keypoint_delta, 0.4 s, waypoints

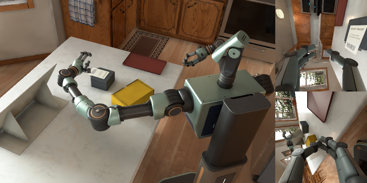R 347 1024 1414, -83 56 -8, 55 83 5, 0, tips 0 -6 145, 12 3 146, -12 3 146. L -241 925 1278, 36 14 92, -5 99 -13, 29, tips 0 24 146, 12 -22 146, -12 -23 146. Base. Camera 2073, 3 67 74, 100 -4 0

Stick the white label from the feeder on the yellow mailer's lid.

R501563501t500501499i500499499m500499500 L500563500500505500500496501t500500500i500500500m500500500 B500500500
